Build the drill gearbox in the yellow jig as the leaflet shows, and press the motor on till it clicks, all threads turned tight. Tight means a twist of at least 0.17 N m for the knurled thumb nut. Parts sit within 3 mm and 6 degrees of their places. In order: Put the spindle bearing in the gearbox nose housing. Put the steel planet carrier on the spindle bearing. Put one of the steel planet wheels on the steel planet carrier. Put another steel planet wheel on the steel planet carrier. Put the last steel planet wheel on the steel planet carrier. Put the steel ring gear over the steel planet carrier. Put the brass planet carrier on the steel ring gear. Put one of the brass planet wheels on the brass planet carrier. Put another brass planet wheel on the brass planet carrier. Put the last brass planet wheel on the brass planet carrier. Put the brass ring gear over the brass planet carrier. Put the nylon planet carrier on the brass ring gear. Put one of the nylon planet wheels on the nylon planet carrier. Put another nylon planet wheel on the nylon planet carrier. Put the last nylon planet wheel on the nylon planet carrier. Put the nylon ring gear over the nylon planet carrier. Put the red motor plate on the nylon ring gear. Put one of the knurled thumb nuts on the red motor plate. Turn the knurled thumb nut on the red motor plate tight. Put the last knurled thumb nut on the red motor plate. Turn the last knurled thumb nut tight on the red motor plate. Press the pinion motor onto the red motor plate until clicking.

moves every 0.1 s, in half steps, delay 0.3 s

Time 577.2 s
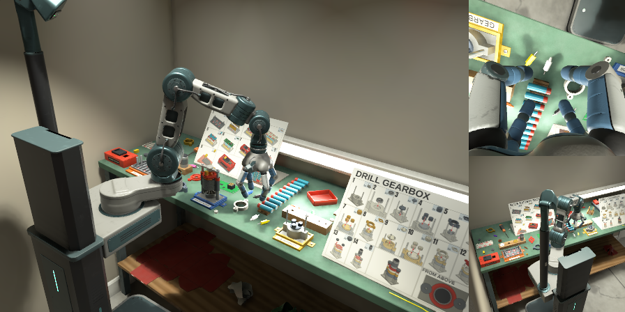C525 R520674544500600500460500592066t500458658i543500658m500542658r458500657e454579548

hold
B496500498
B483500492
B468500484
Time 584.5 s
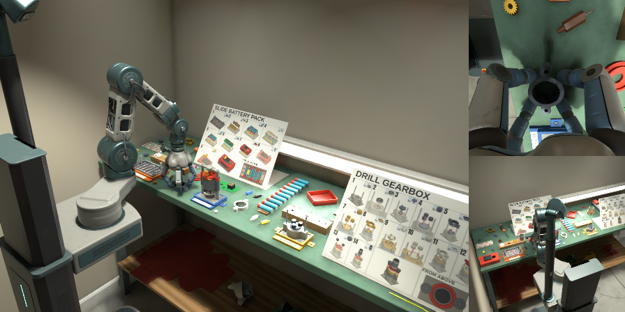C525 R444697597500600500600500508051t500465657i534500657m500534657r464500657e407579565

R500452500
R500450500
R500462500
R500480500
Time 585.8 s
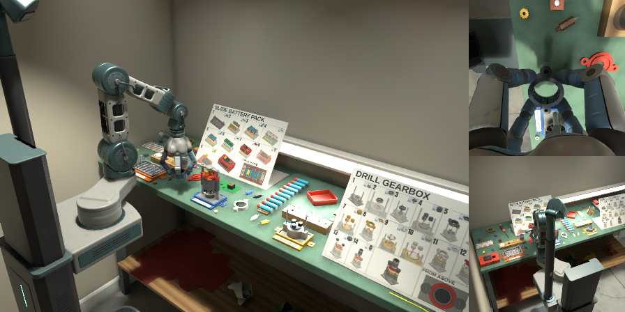C525 R444680595500600500600500508051t500465657i534500657m500534657r464500657e396577556

R547422432
R560436428500498502500
R570454425t500511496i486501495r515501495
R578470422
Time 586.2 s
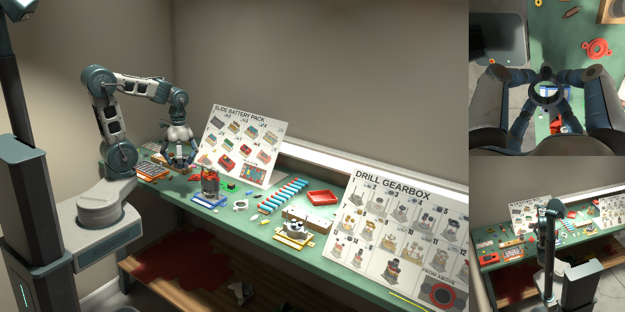C525 R448664587500600500599500512051t500465657i534500657m500534657r464500657e389578550

R582486422
R584500424
R584514426
R584524426498502498500
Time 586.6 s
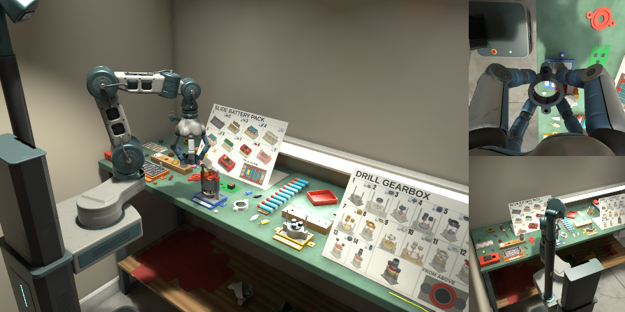C525 R462654571499600500599500513050t500465657i534500657m500534657r464500657e394578549

R584534430498504498500
R583540436
R576548441500504498500i486501495r515501495
R570554449500504498500i486501495r515501495
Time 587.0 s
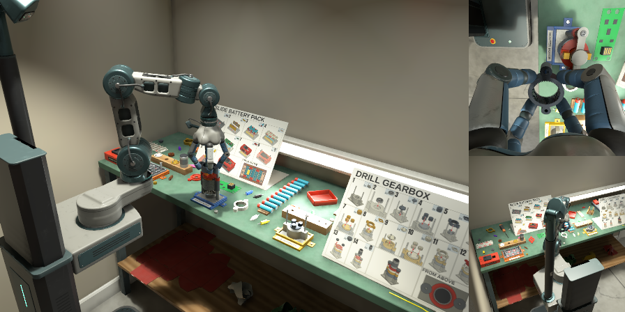C525 R479656555499600500599501512050t500465657i534500657m500534657r464500657e409577548

R558552460500504498500i486501495r515501495
R547548471498504498500i486501495r515501495
R532538481i486502495r515502495
R521528490500502498500i486502495r515502495
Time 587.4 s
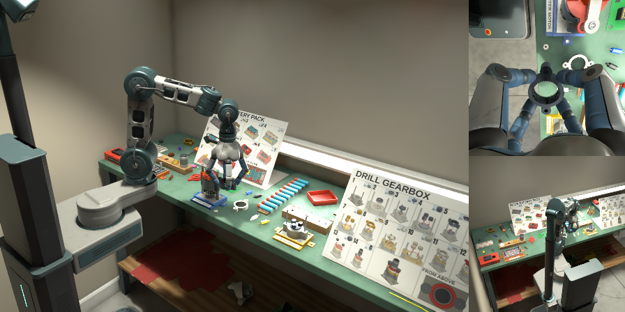C525 R496666543499600500600501510050t500465657i534500657m500534657r464500657e428578544

R510514497i486502495r515502495
Ri486502495r515502495
R500498500i486502495r515502495
Ri486502495r515502495
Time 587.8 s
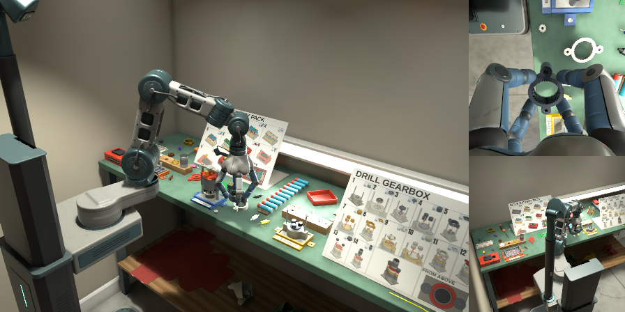C525 R503675538500600500600500508050t500465657i534500657m500534657r464500657e438580542

Ri486502495r515502495
Ri486502495r515502495 B504500500
Ri486502495r515502495 B517500500
Ri486502495r515502495 B532500500
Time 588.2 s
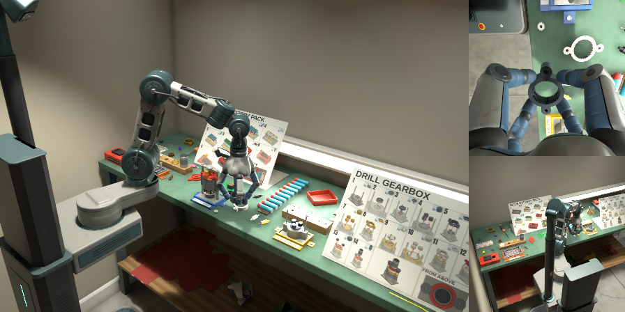C525 R504675538500600500600500508050t500465657i534500657m500534657r464500657e438580542

Ri486502495r515502495 B543500502
Ri486502495r515502495 B545500504
Ri486502495r515502495 B539501504
Ri486502495r515502495 B526501503
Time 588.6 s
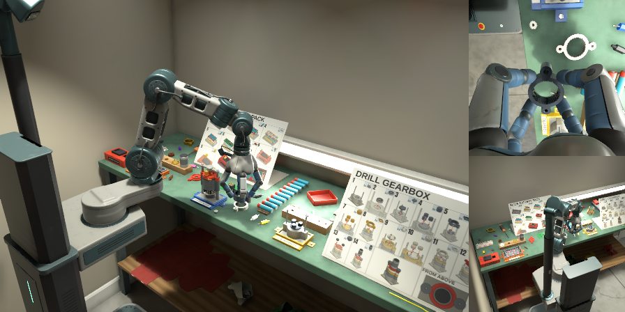C525 R508675542500600500600500507050t500465657i534500657m500534657r464500657e443580547

Ri486502495r515502495
Ri486502495r515502495
Ri486502495r515502495
Ri486502495r515502495
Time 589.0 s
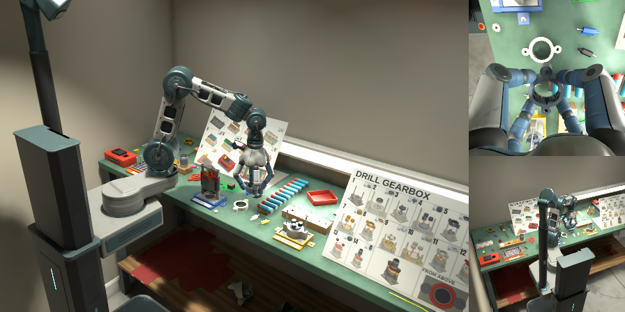C525 R519676557500600500600500508050t500465657i534500657m500534657r464500657e453580560

Ri486502495r515502495
Ri486503495r515503495
Ri486503495r515503495
Ri486503495r515503495
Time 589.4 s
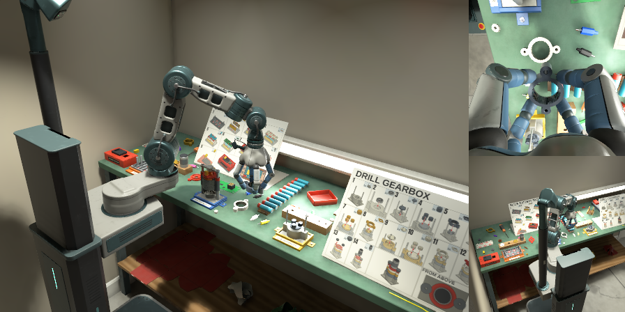C525 R519675557500600500600500508050t500465657i534500657m500534657r464500657e453580560

Ri486503495r515503495
Ri486503495r515503495
Ri486503495r515503495 B500500500
R507494491i486503495r515503495
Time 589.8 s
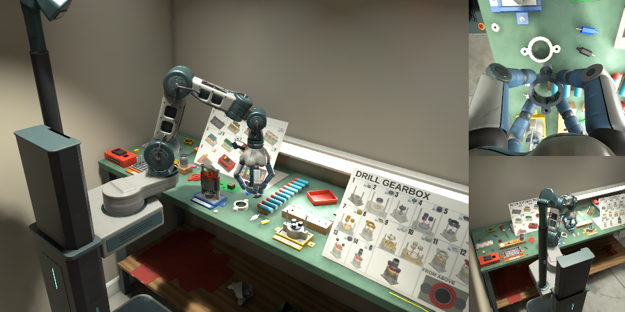C525 R519675556500600500600500508050t500465657i534500657m500534657r464500657e453580560

R519490476t500510497i486503495r515503495
R532484459i486503495r515503495
R541476448i486503495r515503495
R551468435500498500500i486503495r515503495
R558462425i486503495r515503495
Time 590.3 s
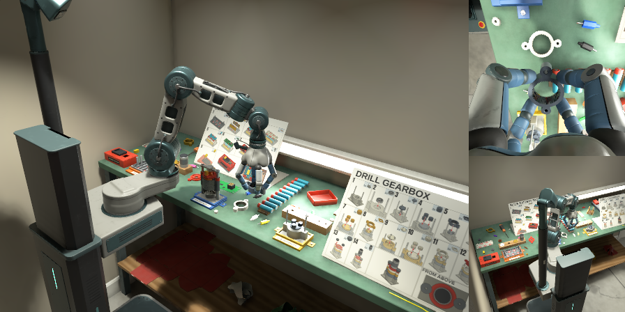C525 R521674553500600500600500507050t500465657i534500657m500534657r464500657e455580559

R564462420i486503495m499484494r515503495
R564464420i486503495r515503495
R564474420i486503495r515503495
R562484420500498498500i486503495r515503495
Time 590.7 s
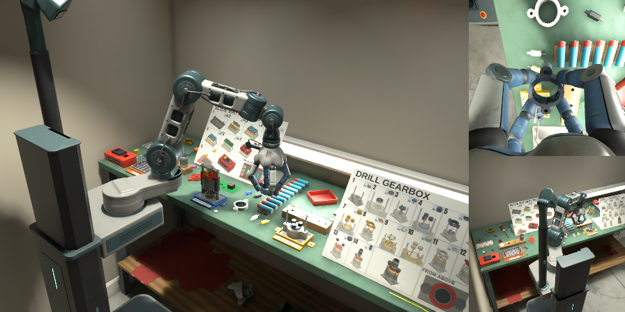C525 R533667539500600500600500508051t500465657i534500657m500534657r464500657e463582552

R555498429i486503495r515503495
R544508442i486503495r515503495
R532514457i486503495r515503494
R523514470i486503495m499483493r515503494
